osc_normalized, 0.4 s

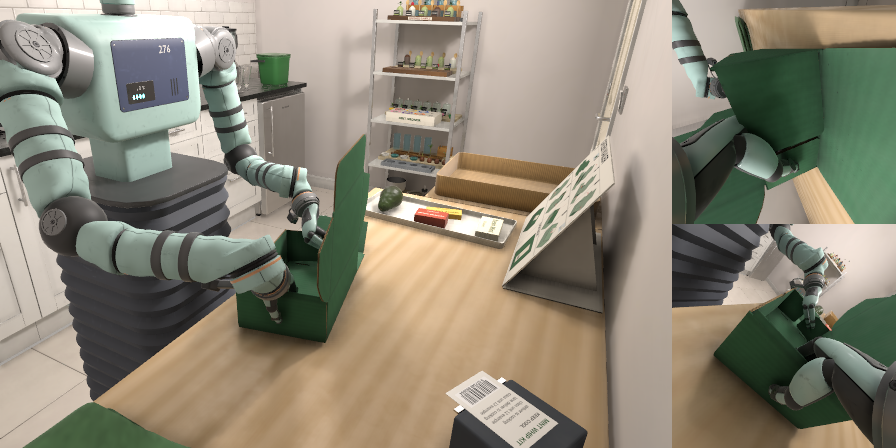R 467 -147 41, -1 11 -99, -17 98 11, 15, tips 13 28 103, 18 55 105, 3 57 104. L 446 103 46, 79 15 -59, -19 98 -1, 0, tips 11 -29 104, 17 -39 104, 3 -41 105. Base. Camera 855 -722 528, -40 82 -41, 89 45 2

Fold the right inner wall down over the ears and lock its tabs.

[0.009, -0.018, -0.061, -0.024, -0.005, -0.001, 1.00, 0.006, 0.034, -0.014, -0.003, -0.030, -0.011, 0.000, -0.015, -0.005, 0.000, 0.000, 0.000, 0.000, 0.000, 0.000, 1.00, 0.000, 0.000, 0.000, 0.000, 0.000, 0.000, 0.000, 0.000, 0.000, 0.000, 0.000, 0.000]
